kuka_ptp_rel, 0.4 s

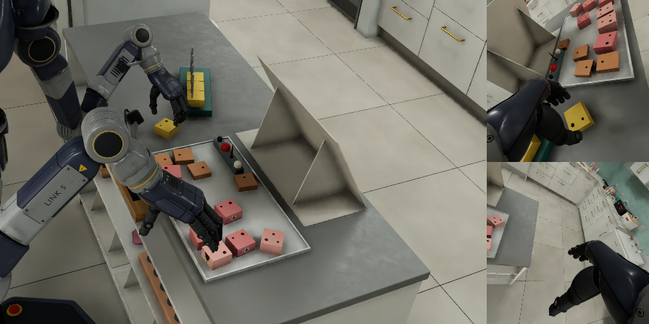R joints 71 90 -47 96 79 -98 20, 468 -363 361, 0 0 -100, 100 0 0, 96, tips 15 -12 123, 21 106 124, 4 106 125, -13 107 122, -28 104 102. L joints 36 22 19 100 33 -114 -70, 379 397 61, 0 0 -100, -85 53 0, 66, tips 15 -6 124, 21 -87 126, 4 -87 125, -12 -88 122, -27 -86 110. Torso joints 612. Base. Camera 505 -1142 1151, 6 78 -63, 100 0 9

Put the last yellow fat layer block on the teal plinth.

L: PTP_REL {A1 -0.65, A2 -4.00, A3 0.07, A4 -2.65, A5 -0.42, A6 6.60, A7 -2.21}
L: GRIP(55.6)
L: SET_thumb({thumb_x 0.6, thumb_y -9.1, thumb_z -0.5})
L: SET_index({index_x 0.0, index_y 6.7, index_z -0.5})
L: SET_middle({middle_x 1.0, middle_y 5.4, middle_z -0.4})
L: SET_ring({ring_x 0.0, ring_y 9.0, ring_z 0.1})
L: SET_little({little_x 0.0, little_y 8.5, little_z 0.5})
